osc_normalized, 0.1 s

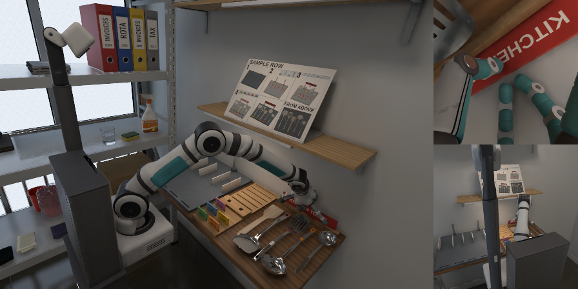R 757 -329 57, 61 0 -79, 79 0 61, 22, tips 0 -19 147, 113 -36 129, 11 15 147, -11 15 147, -111 -36 130. Base. Camera -200 -707 748, 62 67 -41, 75 -66 6

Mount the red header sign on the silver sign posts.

[0.007, -0.005, -0.044, 0.000, 0.000, 0.000, 0.73, 0.000, 0.000, 0.000, 0.000, 0.000, 0.000, 0.000, 0.000, 0.000, 0.000, 0.000, 0.000, 0.000, 0.000, 0.000, 0.000, 0.000, 0.000]
